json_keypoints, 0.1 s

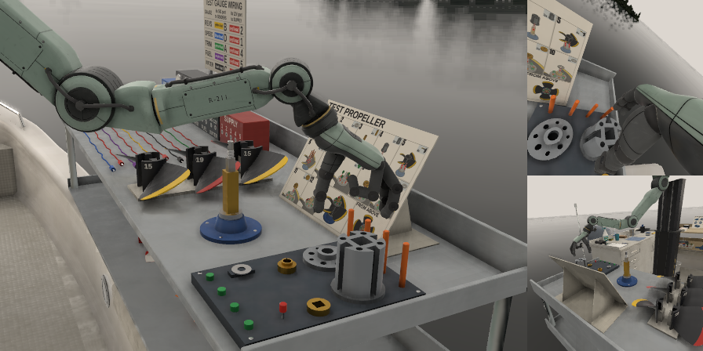R 813 -172 1068, -1 1 -100, 97 -26 -2, 102, tips 20 -5 149, 31 117 150, 9 116 150, -13 48 79. Base. Camera 424 -1087 1466, 22 92 -33, 97 -23 1
{"arm": {"points": [814.5, -173.3, 1187.6, 753.8, -156.6, 1068.6, 871.9, -188.1, 1066.7], "thumb": [19.5, -4.9, 148.9], "index": [30.7, 116.6, 149.8], "middle": [8.5, 116.2, 149.8], "ring": [-13.3, 48.2, 79.4]}, "base": [0.0, 0.0, 0.000]}

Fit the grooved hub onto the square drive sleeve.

{"arm": {"points": [823.7, -193.5, 1159.3, 765.3, -176.4, 1039.2, 882.4, -211.5, 1039.5], "middle": [8.5, 116.3, 149.8], "ring": [-13.3, 48.1, 79.4]}}
